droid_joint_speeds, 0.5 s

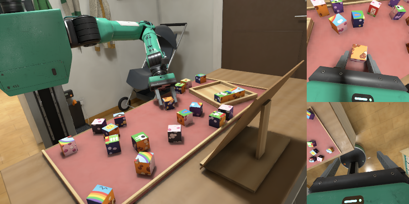R joints 115 45 -89 107 -67 102 -115, 515 -199 330, 0 0 -100, 0 -100 0, 110. L joints 105 117 -131 134 53 -30 15, 393 453 30, 70 -19 -69, -26 -96 -1, 52. Torso joints 589. Base. Camera 1077 73 385, -83 38 -41, 46 88 -11

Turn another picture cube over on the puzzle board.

[0.00, 0.00, 0.00, 0.00, 0.00, 0.00, 0.00, 0.00, -0.05, -0.56, 0.40, -0.11, 0.58, -1.08, 0.13, 0.53, 0.000, 0.000, 0.000, 0.000]
